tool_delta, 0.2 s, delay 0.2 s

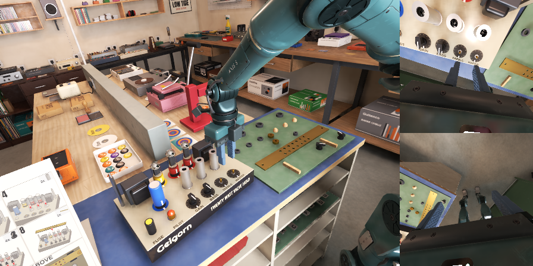R 720 218 822, 0 100 0, 98 0 -21, 110. L 32 395 505, -1 100 0, 73 0 68, 30. Base. Camera 542, -6 52 85, 99 12 0

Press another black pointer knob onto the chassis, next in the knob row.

R500500500 L489600513500500487500 B500500500
